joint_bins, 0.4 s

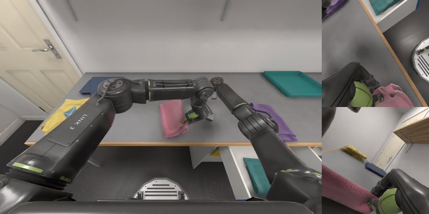R joints 60 27 -51 45 125 -74 -83, 592 -116 882, 0 56 -83, 14 82 55, 2, tips 17 33 123, 22 50 126, 4 51 128, -13 47 121, -27 49 109. L joints 87 -11 -93 71 83 -82 0, 408 -135 882, 0 54 -84, -14 83 54, 4, tips 16 -28 124, 21 -47 124, 5 -46 125, -13 -48 121, -28 -49 109. Torso joints 386. Base. Head 0 49. Camera 102 -3 1352, 66 0 -75, 0 -100 0

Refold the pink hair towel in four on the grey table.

129 128 124 111 121 121 115 0 128 128 128 128 128 128 128 128 128 128 128 128 128 128 128 110 121 132 116 111 142 125 0 128 128 128 128 128 128 128 128 128 128 128 128 128 128 128 130 128 128 128 128 128
